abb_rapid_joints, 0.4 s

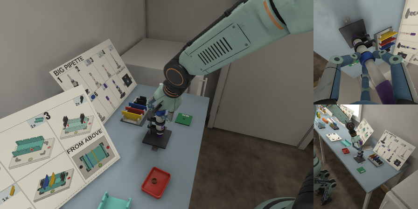R joints 30 0 124 -11 21 31, 369 -263 152, 29 -35 -89, 56 -69 45, 33, tips 0 -21 146, 24 14 147, -22 11 146. Torso joints 160. Camera 246 235 574, 22 -77 -61, -96 -28 1
MoveAbsJ [30.4,0.2,123.9,-11.1,21.4,31.4], vmax, fine, tool0;
g_MoveTo 32.8;
Set_thumb [0.0,-21.3,146.0];
Set_index [23.5,13.6,146.8];
Set_middle [-22.1,11.0,146.0];
Set_torso [160.1];

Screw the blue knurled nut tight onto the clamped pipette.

MoveAbsJ [22.4,6.2,114.5,-31.3,40.5,85.2], vmax, fine, tool0;
g_MoveTo 17.9;
Set_thumb [0.0,-6.9,139.6];
Set_index [0.2,2.8,136.3];
Set_middle [-0.8,2.6,136.0];
